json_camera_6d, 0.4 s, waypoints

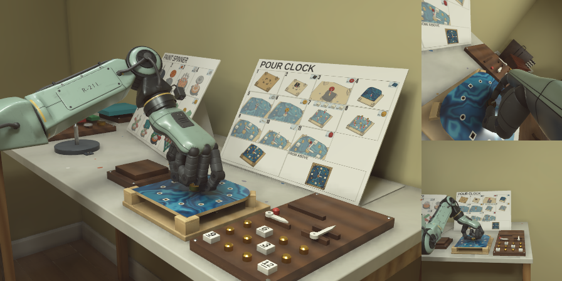R -32 98 872, -1 97 24, 76 16 -62, 10, tips 23 36 128, 24 76 131, 8 54 76, -13 52 67. Camera 1164, 0 -97 -24
{"arm": {"position": [-0.032, 0.098, 0.872], "rotation": [0.644, -0.177, 0.744, 0.765, 0.160, -0.624], "gripper": 0.010, "thumb": [0.023, 0.036, 0.128], "index": [0.024, 0.076, 0.131], "middle": [0.008, 0.054, 0.076], "ring": [-0.013, 0.052, 0.067]}}

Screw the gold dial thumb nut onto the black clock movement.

{"arm": {"position": [-0.030, 0.098, 0.871], "rotation": [0.081, -0.245, 0.966, 0.997, 0.020, -0.078], "gripper": 0.011, "thumb": [0.022, 0.036, 0.128], "index": [0.024, 0.077, 0.130], "middle": [0.008, 0.053, 0.076], "ring": [-0.013, 0.051, 0.068]}}
